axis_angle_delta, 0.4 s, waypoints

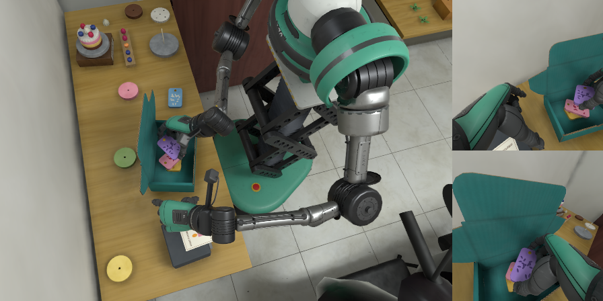R 446 112 915, 34 18 -92, 49 -87 1, 50, tips 16 3 125, 15 91 126, 6 45 62, -10 43 56, -22 41 51. L 471 292 955, -6 -46 -88, -98 20 -4, 66, tips 15 8 124, 15 -101 125, 7 -44 74, -10 -40 66, -21 -39 60. Base. Camera 456 530 1792, -17 -37 -91, -95 29 6

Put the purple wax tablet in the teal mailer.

right position: 0.1 0.0 -1.4; rotation: 0.55 0.55 0.63 0.2; gripper: 3.5; thumb: 0.0 1.7 0.0; index: 0.1 -1.5 0.1; middle: 0.0 0.0 0.0; ring: 0.0 0.0 0.0; little: 0.0 0.0 0.0
left position: 0.0 0.0 0.1; rotation: 0.29 -0.29 0.91 0.1; gripper: 6.6; thumb: 0.0 0.0 0.0; index: 0.0 0.0 0.0; middle: 0.0 0.0 -0.1; ring: 0.0 0.0 0.0; little: 0.0 0.0 0.0
base: 0.0 0.0 0.0
